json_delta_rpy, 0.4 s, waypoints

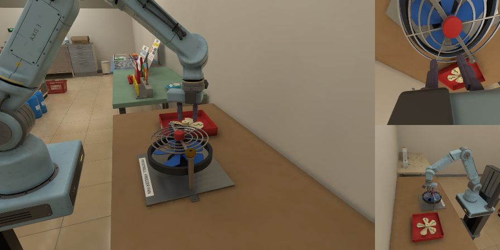R 562 -36 173, 0 0 -100, -87 50 0, 35. Base. Camera 356 -621 429, 28 87 -41, 95 -31 -2

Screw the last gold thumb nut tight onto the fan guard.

{"arm": {"position": {"x": 31.0, "y": 104.8, "z": -15.3}, "rotation": {"roll": -0.1, "pitch": 0.0, "yaw": 17.5}}, "base": {"forward": 0.0, "left": -0.1, "turn_left": 0.0}}
